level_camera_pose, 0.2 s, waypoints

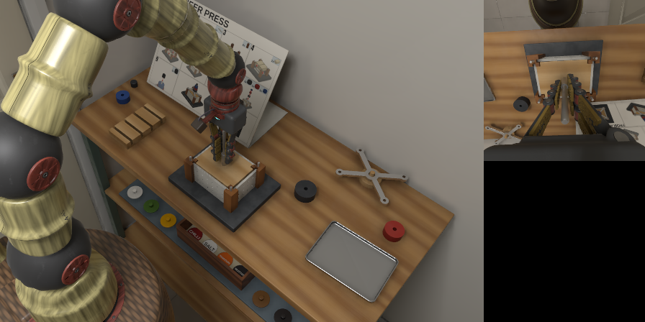R -13 950 781, 0 100 0, -74 0 67, 14. Base. Camera 1081, 2 78 62, 100 -3 0
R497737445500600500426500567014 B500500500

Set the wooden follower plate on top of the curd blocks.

R497739445500600500426500567008
